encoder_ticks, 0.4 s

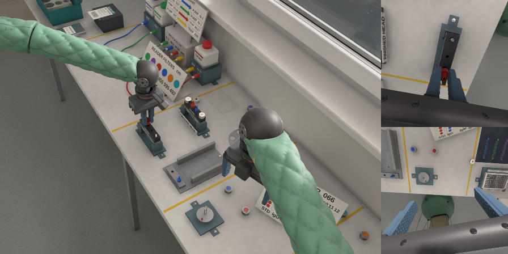R joints 122 55 -100 114 -67 97 -121, 656 -260 295, 0 0 -100, 0 -100 0, 110. L joints 119 42 -123 105 108 -73 128, 770 207 100, 0 0 -100, -96 28 0, 14. Torso joints 506. Camera 154 -476 1072, 53 42 -74, 66 -75 4
3432,2674,912,3347,1283,3156,672,110,3405,2522,652,3242,3277,1216,3503,14,506

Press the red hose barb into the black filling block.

3432,2674,912,3347,1283,3156,672,110,3401,2522,651,3244,3272,1220,3506,0,506
